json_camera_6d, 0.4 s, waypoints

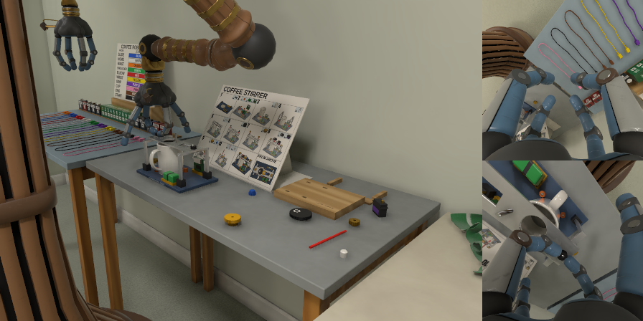R -278 -83 1310, 0 95 31, -69 -22 69, 14, tips 0 -16 161, 121 0 175, 0 17 161, -121 0 174. L -628 -363 1504, -1 95 31, -69 -23 69, 48, tips 0 34 179, 34 0 179, 0 -34 179, -34 0 179. Base. Camera 452, 1 -95 -31
{"right": {"position": [-0.278, -0.083, 1.310], "rotation": [-0.722, 0.211, -0.659, -0.692, -0.225, 0.686], "gripper": 0.014, "thumb": [0.000, -0.016, 0.161], "index": [0.121, 0.000, 0.175], "middle": [0.000, 0.017, 0.161], "ring": [-0.121, 0.000, 0.174]}, "left": {"position": [-0.628, -0.363, 1.504], "rotation": [-0.722, 0.208, -0.660, -0.692, -0.226, 0.686], "gripper": 0.048, "thumb": [0.000, 0.034, 0.179], "index": [0.034, 0.000, 0.179], "middle": [0.000, -0.034, 0.179], "ring": [-0.034, 0.000, 0.179]}, "base": [0.000, 0.000, 0.000]}

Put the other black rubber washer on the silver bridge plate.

{"right": {"position": [-0.278, -0.078, 1.312], "rotation": [-0.727, 0.208, -0.655, -0.687, -0.232, 0.689], "gripper": 0.010, "thumb": [0.000, -0.015, 0.160], "index": [0.121, 0.000, 0.175], "middle": [0.000, 0.015, 0.159], "ring": [-0.121, 0.000, 0.174]}, "left": {"position": [-0.628, -0.363, 1.504], "rotation": [-0.719, 0.210, -0.662, -0.695, -0.226, 0.683], "gripper": 0.049, "thumb": [0.000, 0.034, 0.178], "index": [0.033, 0.000, 0.179], "middle": [0.000, -0.034, 0.179], "ring": [-0.034, 0.000, 0.179]}, "base": [0.001, 0.000, 0.000]}
